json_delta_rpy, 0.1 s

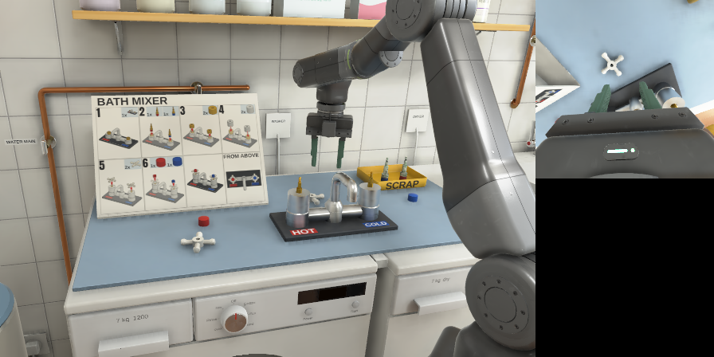R 549 -335 128, -1 0 -100, -89 -45 0, 52. Base. Camera 71 589 471, 54 -76 -36, -81 -59 3

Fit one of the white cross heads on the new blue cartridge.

{"arm": {"position": {"x": 9.6, "y": -0.1, "z": -15.5}, "rotation": {"roll": -0.3, "pitch": 0.0, "yaw": -2.5}}}
